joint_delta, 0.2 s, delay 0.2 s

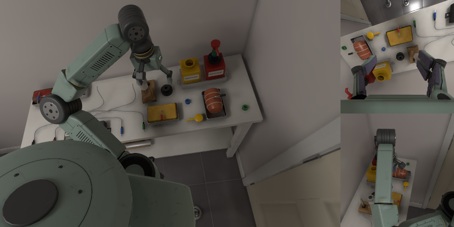R joints -63 113 51 108 51 115 118, 566 7 257, 0 0 -100, 0 100 0, 98. Torso joints 607. Base. Camera 187 -210 837, 39 21 -90, 17 -97 -16

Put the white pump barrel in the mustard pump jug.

R436485572452572478658454 B500500500
